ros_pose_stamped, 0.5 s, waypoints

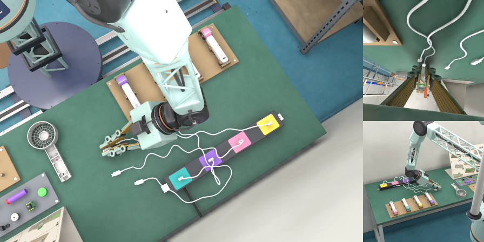R 659 109 27, -16 -77 -61, 98 -20 -1, 11. Base. Camera 870 241 1024, -17 11 -98, 52 86 1
pose: {position: {x: 0.6592, y: 0.1093, z: 0.0267}, orientation: {x: 0.696, y: 0.568, z: -0.343, w: 0.275}}
gripper: {position: 0.0110}
base: {forward: 0.0000, left: 0.0000, turn_left: 0.000}

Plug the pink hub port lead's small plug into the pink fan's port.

pose: {position: {x: 0.6783, y: 0.1051, z: 0.0285}, orientation: {x: 0.697, y: 0.567, z: -0.343, w: 0.275}}
gripper: {position: 0.0000}
base: {forward: -0.0001, left: 0.0000, turn_left: 0.000}
